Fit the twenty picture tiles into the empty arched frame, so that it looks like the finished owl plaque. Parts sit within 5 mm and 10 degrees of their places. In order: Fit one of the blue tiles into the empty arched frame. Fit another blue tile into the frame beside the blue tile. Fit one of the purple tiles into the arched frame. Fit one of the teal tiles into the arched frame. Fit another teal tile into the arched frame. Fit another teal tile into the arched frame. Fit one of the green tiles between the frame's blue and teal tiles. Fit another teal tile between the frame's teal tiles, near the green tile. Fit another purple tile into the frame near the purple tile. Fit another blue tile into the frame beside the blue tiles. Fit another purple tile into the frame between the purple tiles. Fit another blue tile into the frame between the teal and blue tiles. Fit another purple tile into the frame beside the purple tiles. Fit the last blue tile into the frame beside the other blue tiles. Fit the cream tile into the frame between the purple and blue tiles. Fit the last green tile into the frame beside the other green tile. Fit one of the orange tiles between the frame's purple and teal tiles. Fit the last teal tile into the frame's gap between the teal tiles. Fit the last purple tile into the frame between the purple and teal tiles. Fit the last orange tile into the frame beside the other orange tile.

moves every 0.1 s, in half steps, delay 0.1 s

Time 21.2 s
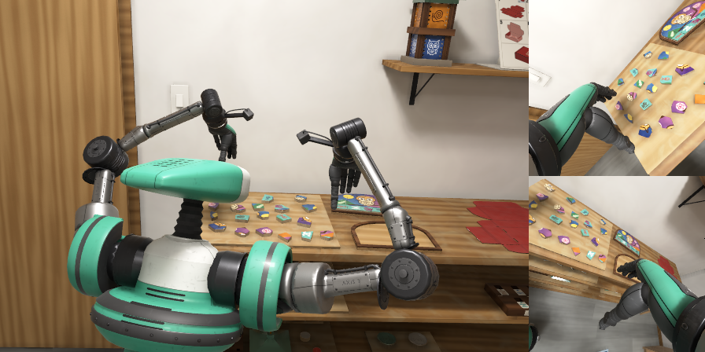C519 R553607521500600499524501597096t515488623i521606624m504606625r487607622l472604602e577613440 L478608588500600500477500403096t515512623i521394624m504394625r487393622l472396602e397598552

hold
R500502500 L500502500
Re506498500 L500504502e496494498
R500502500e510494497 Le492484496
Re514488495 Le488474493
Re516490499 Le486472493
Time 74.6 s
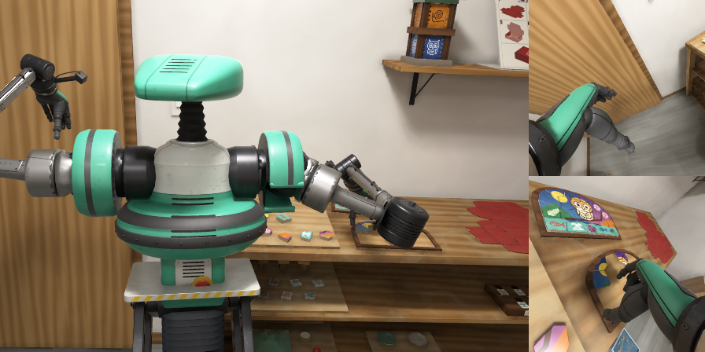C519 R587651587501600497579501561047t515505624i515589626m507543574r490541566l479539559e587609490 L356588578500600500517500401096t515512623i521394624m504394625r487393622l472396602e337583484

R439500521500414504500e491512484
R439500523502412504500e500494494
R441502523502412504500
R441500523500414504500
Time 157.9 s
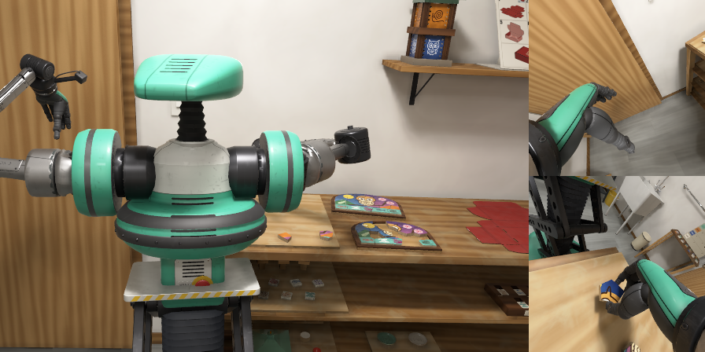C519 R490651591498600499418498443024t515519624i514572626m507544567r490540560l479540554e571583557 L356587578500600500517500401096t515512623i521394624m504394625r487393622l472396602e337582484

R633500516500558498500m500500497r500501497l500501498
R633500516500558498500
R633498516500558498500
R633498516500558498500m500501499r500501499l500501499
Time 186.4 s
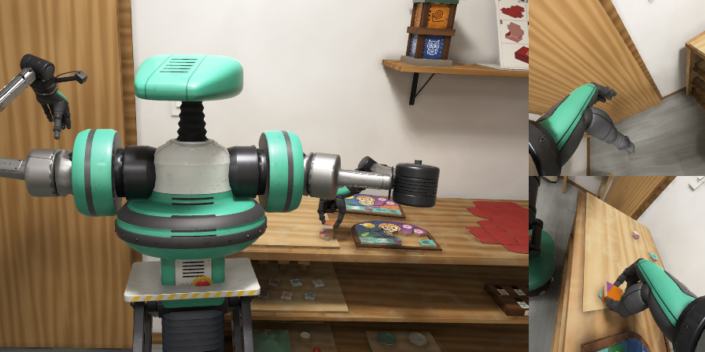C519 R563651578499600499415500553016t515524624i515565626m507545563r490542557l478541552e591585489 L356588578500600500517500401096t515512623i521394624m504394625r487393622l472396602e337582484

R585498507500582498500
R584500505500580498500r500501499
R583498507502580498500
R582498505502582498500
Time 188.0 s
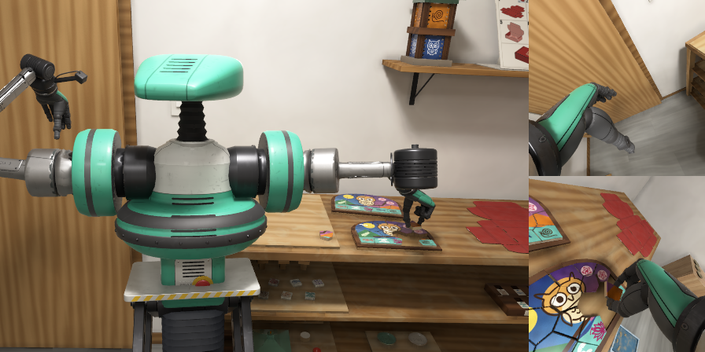C519 R633652584501600500597499525016t515524624i515565626m507545563r490543556l478541551e591577495 L356588578500600500517500401096t515512623i521394624m504394625r487393622l472396602e337582484

R550522505498550498500
R530520504498532498500
R512514503498516498500
R504510500
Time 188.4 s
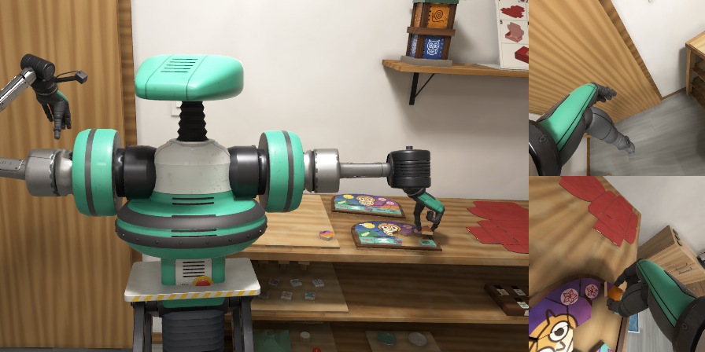C519 R642656585502600500600498493016t515524624i515565626m507545563r490543556l478541551e592582507 L356587578500600500517500401096t515512623i521394624m504394625r487393622l472396602e337582484

Rt499509498l500501500
hold
R498500500500500500500
hold
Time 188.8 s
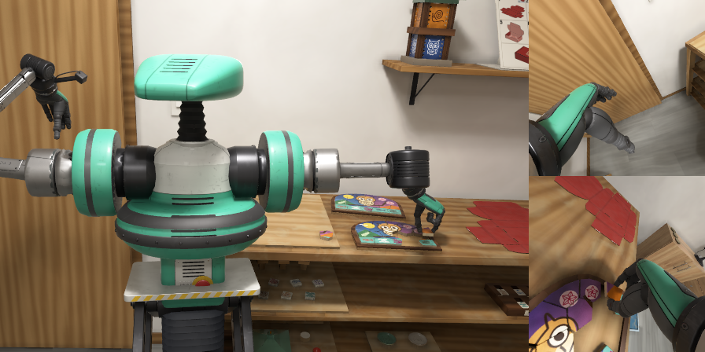C519 R642657584502600499600498492016t514524624i515565626m507545563r490543556l478542551e592582509 L356587578500600500517500401096t515512623i521394624m504394625r487393622l472396602e337582484

R500500500
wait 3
R500504502500506500500
R502510504500510498500
R500512504498508498500
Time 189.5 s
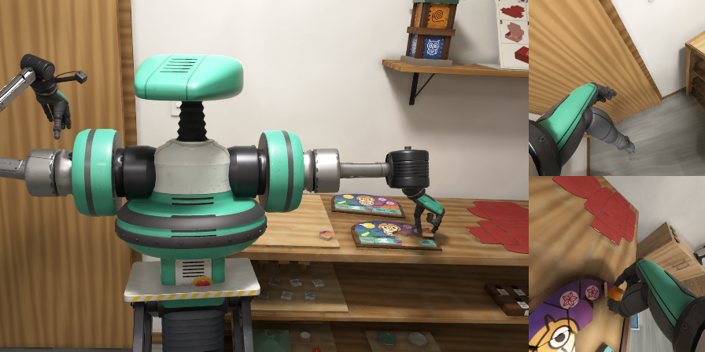C519 R642658585502600499599498490016t514524624i515565626m507545563r490543556l478542551e592582509 L356587578500600500517500401096t515512623i521394624m504394625r487393622l472396602e337582484

R500510500t502509498
R500510498
R500514498
R500510500
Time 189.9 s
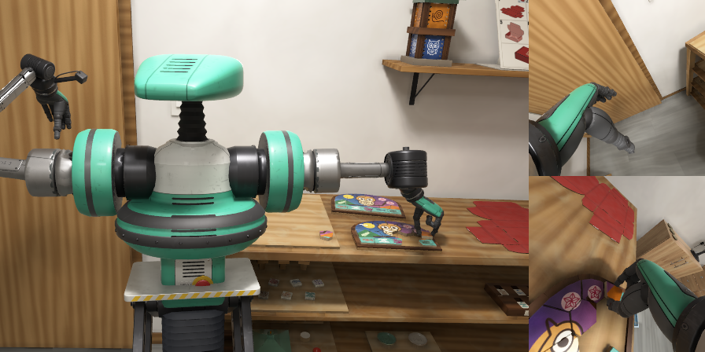C519 R642660585503600498599497487016t515524624i515565626m507545563r490543556l478542551e592583511 L356587578500600500517500401096t515512623i521394624m504394625r487393622l472396602e337582484

hold
hold
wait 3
R500500500t500504499i501495499
R500502500t500499500i500499500
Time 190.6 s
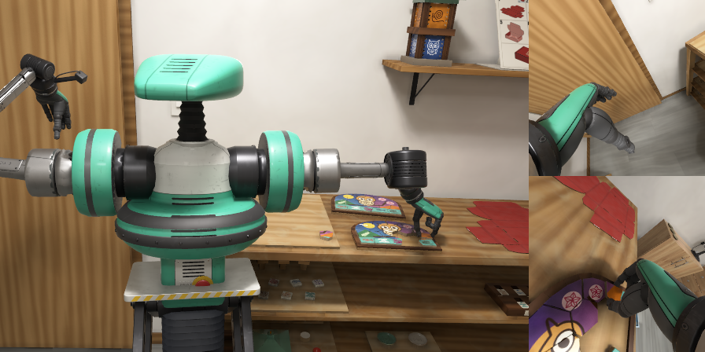C519 R642661585503600498599497487016t515525624i515565626m507545563r490543556l478542551e592584512 L356587578500600500517500401096t515512623i521394624m504394625r487393622l472396602e337582484

Ri500501500
Rt500499500i500502500
R500498500t500499500i500503500
R500494500t500497500i500503500
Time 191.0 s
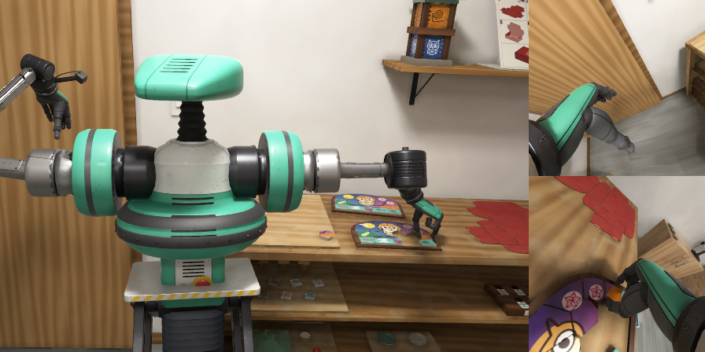C519 R642662585503600498599497487019t515523624i515567626m507545563r490543556l478542551e592584512 L356587578500600500517500401096t515512623i521394624m504394625r487393622l472396602e337582484

R500486500t500497500i500506500m500499504r500499504l501498502
R500480500t500499500i500504500m500499506l500499503
R500478500m500500506r500497504l501498505
R500480498m499500506r500499505l500499503
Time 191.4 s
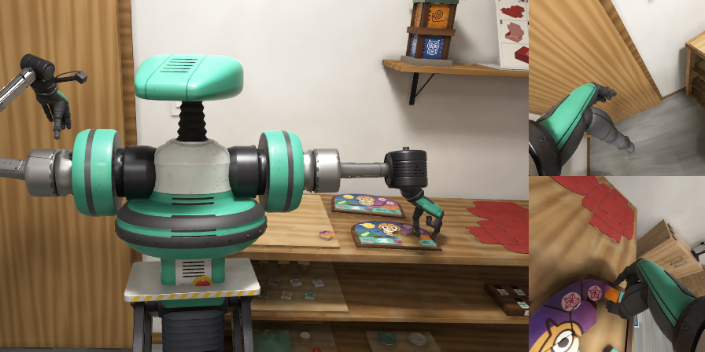C519 R643659585503600498599497487023t515520624i515572626m507544566r490542559l478541553e592583511 L356587578500600500517500401096t515512623i521394624m504394625r487393622l472396602e337582484

R500486500m499499505r500499505
R500492500m500500502r500500504l500500502
R500496500m500500502
Rm500500502r500500502
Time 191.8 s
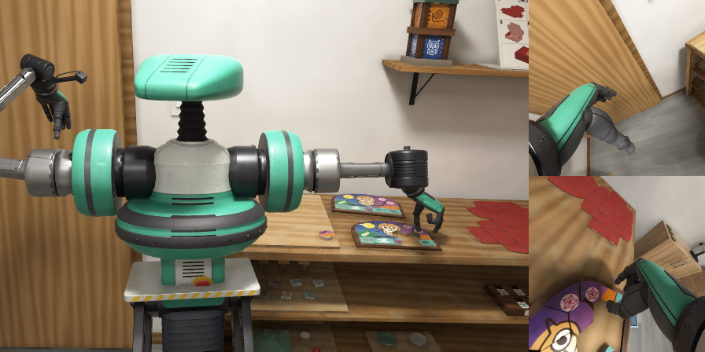C519 R642656585503600498599497487023t515521624i515573626m506543572r490540564l478540556e592583511 L356587578500600500517500401096t515512623i521394624m504394625r487393622l472396602e337582484

Rr500500501l501500502
hold
R498498500t500498500i500502499
R488492507t500492500i500507499l500499501
R473486516t500487500i500513500
